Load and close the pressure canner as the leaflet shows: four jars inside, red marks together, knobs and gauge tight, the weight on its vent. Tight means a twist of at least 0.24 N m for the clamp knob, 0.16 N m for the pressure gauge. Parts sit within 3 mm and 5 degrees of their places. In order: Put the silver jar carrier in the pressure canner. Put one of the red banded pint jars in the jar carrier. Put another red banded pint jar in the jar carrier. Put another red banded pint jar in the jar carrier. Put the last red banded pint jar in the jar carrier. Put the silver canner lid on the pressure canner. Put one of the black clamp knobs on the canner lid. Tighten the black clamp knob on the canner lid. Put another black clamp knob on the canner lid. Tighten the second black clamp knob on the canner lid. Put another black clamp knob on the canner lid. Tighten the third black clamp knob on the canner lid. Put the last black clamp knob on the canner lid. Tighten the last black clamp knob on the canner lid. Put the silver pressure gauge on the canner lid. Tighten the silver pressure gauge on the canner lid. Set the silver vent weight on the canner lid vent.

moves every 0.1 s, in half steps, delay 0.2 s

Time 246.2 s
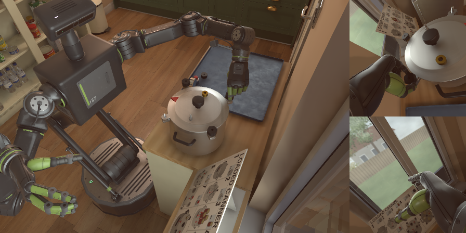C550 R442625311596525514519480404096t515488623i521606624m504606625r487607622l472604602e361689326 L546680422501600501524499597016t521474624i515432625m507456563r490458557l478458552e513650505

L495498502500510500500
L495498502503508499500
L495498502503506499500t495467487i507535485
hold
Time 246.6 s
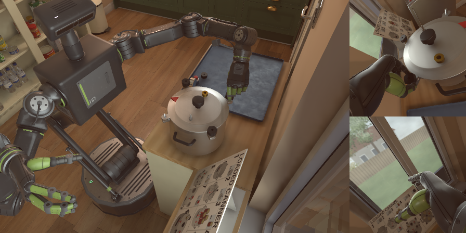C550 R442625312596525514519480404096t515488623i521606624m504606625r487607622l472604602e361689326 L546680422501600500531500595016t521474624i514431625m507455563r489457556l478458551e514650504

hold
L496498503500512500500t494467487
L496498503500526500500
L495498502503530499500
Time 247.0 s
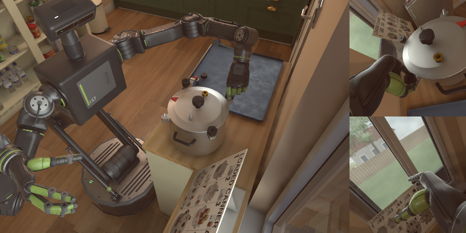C550 R442625311596525514519480404096t515488623i521606624m504606625r487607622l472604602e361689326 L546680422501600501533499595016t520474624i514431625m507455563r489457556l478458551e514650503

L495498502503530499500t492467487
L496498503
L496498503500508500500
hold
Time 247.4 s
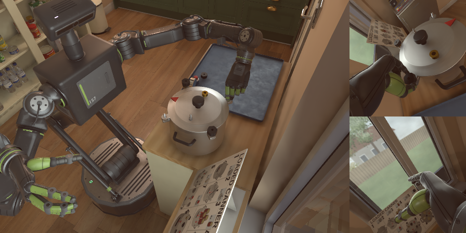C550 R442625311596525514519480404096t515488623i521606624m504606625r487607622l472604602e361689326 L546680422501600500550499587016t521474624i514431625m507455563r489457556l478458551e515651497

Lt491467486i507535484
Lt493475491i505528490
Lt497491498i502510498
Lt500501500i500499500
Lt500503500i500497500
Lt499505500i500495500
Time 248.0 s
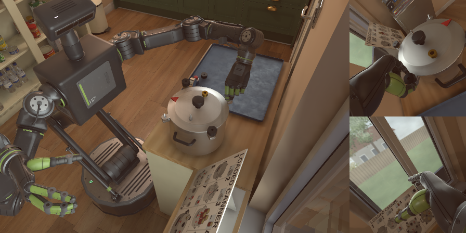C550 R442625311596525514519480404096t515488623i521606624m504606625r487607622l472604602e361689326 L546680422501600500552499586017t521475624i514431625m507455563r489457556l478458551e515651497

Lt496510500i500491500m500501505r500500503l501501504
Lt495508500i500494500m500502507r500501504l500501503
Lt496504500i501498500m500502507r501502507l501502506
Lm500500506r500500504l500500503
